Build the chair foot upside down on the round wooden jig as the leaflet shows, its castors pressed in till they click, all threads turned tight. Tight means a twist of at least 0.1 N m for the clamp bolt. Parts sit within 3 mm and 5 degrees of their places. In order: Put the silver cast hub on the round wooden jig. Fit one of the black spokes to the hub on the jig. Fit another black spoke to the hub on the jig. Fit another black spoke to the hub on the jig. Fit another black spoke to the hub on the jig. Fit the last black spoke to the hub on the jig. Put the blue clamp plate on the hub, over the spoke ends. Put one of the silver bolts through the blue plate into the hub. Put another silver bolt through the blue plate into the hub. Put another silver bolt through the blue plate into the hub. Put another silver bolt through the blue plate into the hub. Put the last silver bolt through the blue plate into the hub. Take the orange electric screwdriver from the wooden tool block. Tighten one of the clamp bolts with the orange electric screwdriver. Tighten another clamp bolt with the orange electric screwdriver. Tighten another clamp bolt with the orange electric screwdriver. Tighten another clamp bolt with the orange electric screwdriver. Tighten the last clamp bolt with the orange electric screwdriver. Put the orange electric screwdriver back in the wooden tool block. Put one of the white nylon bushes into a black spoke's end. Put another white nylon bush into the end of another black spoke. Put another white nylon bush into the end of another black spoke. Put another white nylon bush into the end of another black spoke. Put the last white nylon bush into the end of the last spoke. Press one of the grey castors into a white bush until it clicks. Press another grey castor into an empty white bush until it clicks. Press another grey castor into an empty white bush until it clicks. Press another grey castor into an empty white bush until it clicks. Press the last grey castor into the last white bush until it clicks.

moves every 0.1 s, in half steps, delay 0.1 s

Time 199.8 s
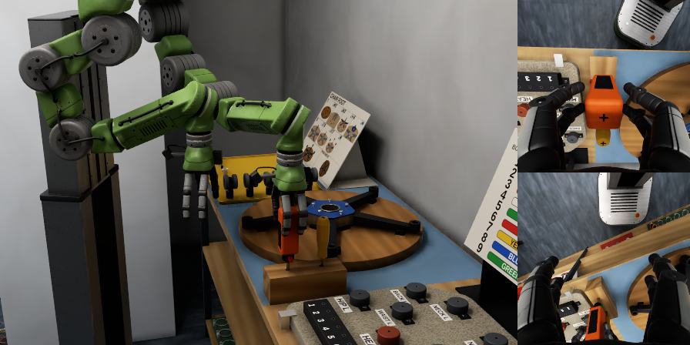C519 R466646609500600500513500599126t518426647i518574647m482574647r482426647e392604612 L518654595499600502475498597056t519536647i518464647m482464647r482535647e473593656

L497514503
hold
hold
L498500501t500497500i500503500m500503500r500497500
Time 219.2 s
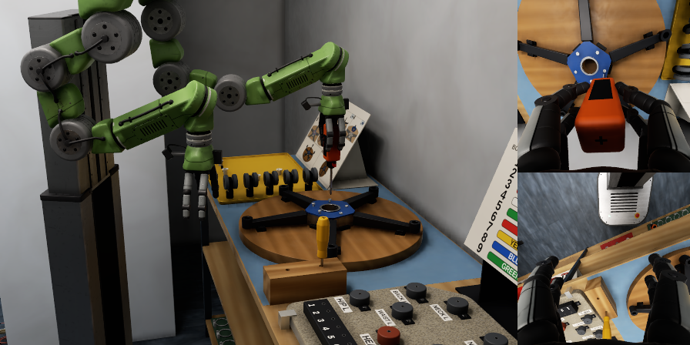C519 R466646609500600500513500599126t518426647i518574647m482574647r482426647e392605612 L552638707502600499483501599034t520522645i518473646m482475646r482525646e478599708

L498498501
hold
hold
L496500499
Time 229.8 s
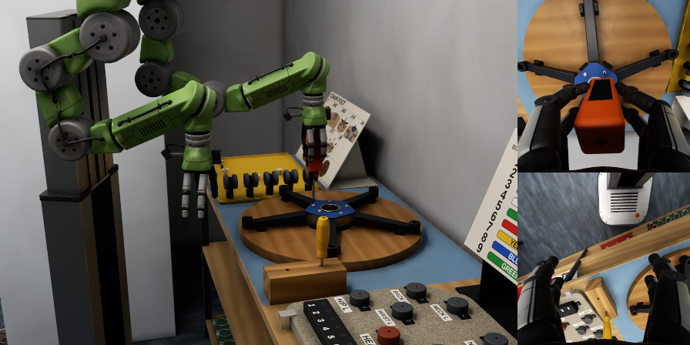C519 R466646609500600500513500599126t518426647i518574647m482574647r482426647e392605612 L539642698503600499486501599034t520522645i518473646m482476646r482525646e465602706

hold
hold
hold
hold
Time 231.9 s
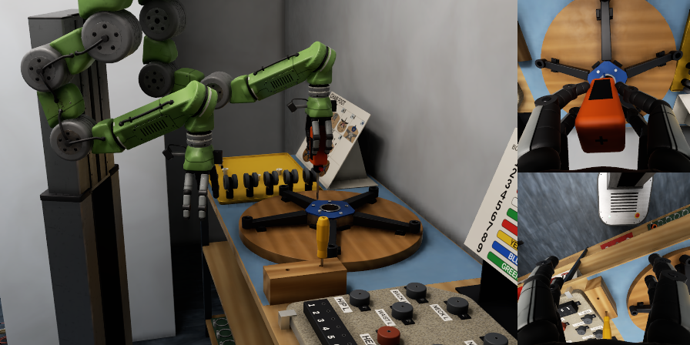C519 R466646609500600500513501599126t518426647i518574647m482574647r482426647e392605612 L542634688501600498485502599034t520522645i518473646m482476646r482525646e469595703

L501520480499502498500e497498495
L498514493499502498500e496506499
Le498506499
hold
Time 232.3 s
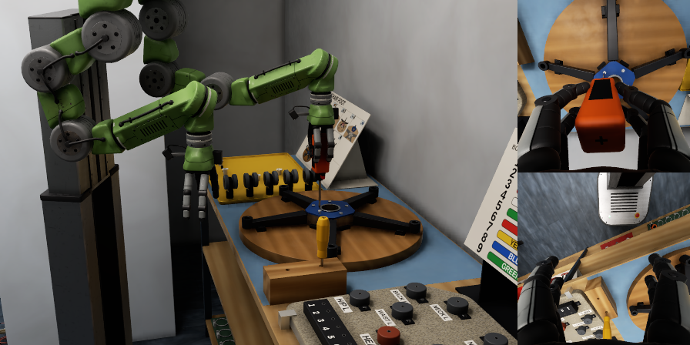C519 R466646609500600500513500599126t518426647i518574647m482574647r482426647e392605612 L543638684501600498487502599034t520522645i518473646m482476646r482525646e469595701

hold
L500502500
L499504502
L499504502
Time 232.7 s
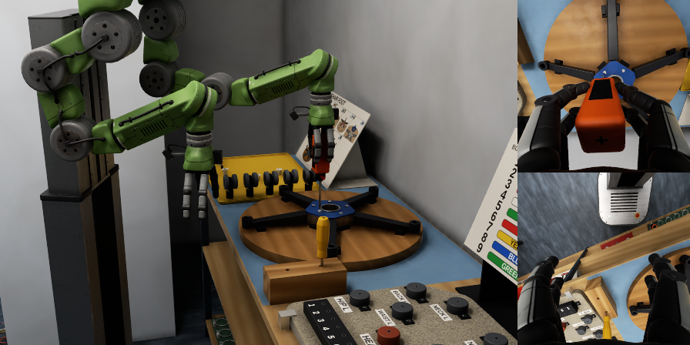C519 R466646609500600500513500599126t518426647i518574647m482574647r482426647e393605612 L543639684501600498487502599034t520522645i518473646m482476646r482525646e469595701

L498504501
L498506501
L498506501
L498508499
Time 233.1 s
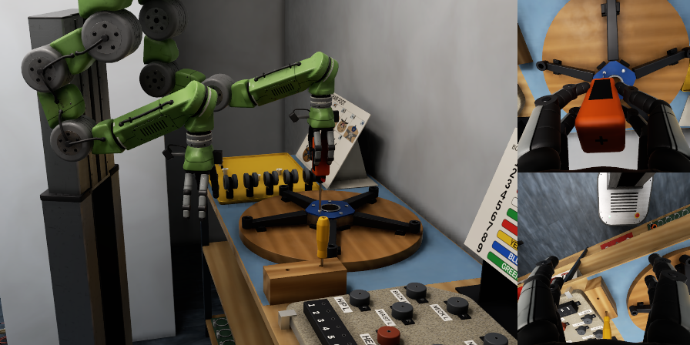C519 R466646609500600500513500599126t518426647i518574647m482574647r482426647e392605612 L543641684501600498487502599034t520522645i518473646m482476646r482525646e469596701

L498514499
L496518499
L496522501
hold
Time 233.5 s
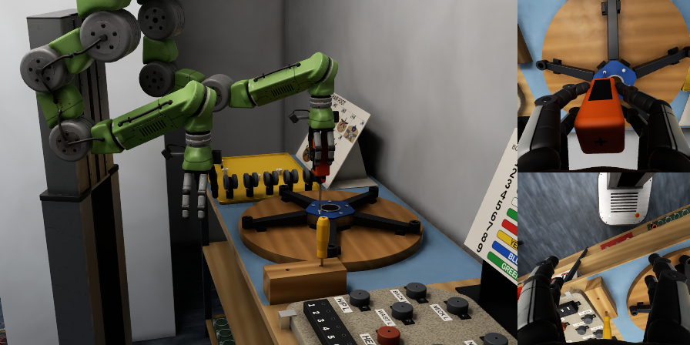C519 R466646609500600500513500599126t518426647i518574647m482574647r482426647e393605612 L543641684502600498487502599034t520522645i518473646m482475646r482525646e469597701

L498524501
hold
hold
hold
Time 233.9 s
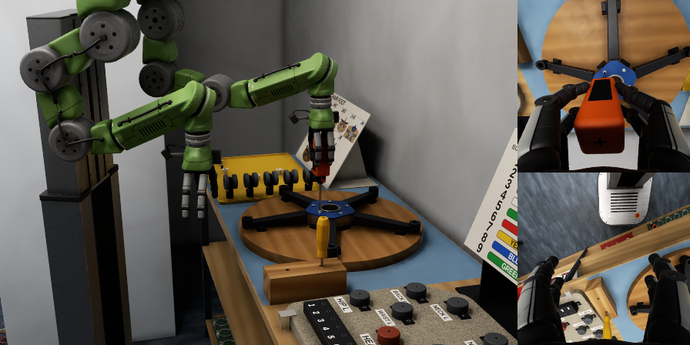C519 R466646609500600500513500599126t518426647i518574647m482574647r482426647e393605612 L543641684502600498487502599034t520522645i518473646m482475646r482525646e469597701

hold
L496524501
hold
hold
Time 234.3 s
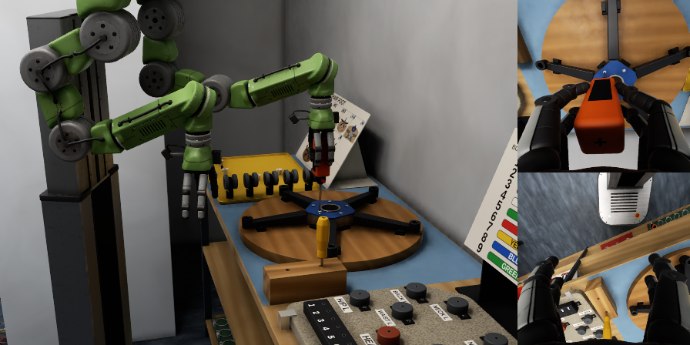C519 R466646609500600500513500599126t518426647i518574647m482574647r482426647e393605612 L543641684502600498486502599034t520522645i518473646m482475646r482525646e469597701

L498524501
hold
hold
L495524503
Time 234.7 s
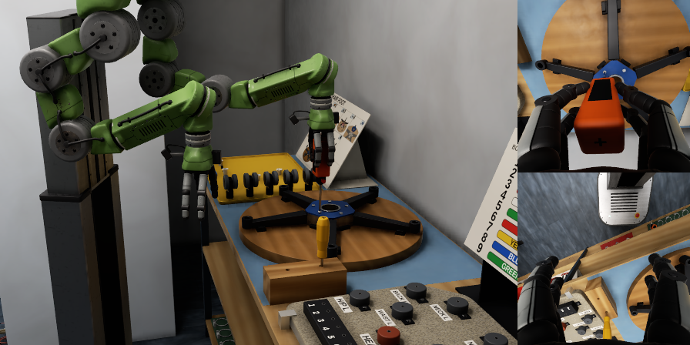C519 R466646609500600500513500599126t518426647i518574647m482574647r482426647e393605612 L543641684502600498486502599034t520522645i518473646m482475646r482525646e469597701

hold
hold
L498524501
hold
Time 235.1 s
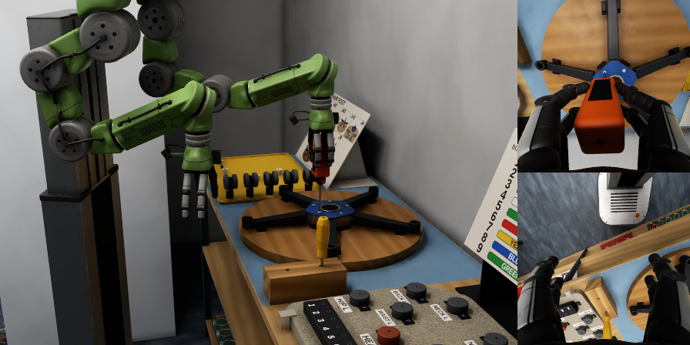C519 R466646609500600500513500599126t518426647i518574647m482574647r482426647e393605612 L543642684502600498486502599034t520522645i518473646m482475646r482525646e469597701

hold
L496524501
hold
hold
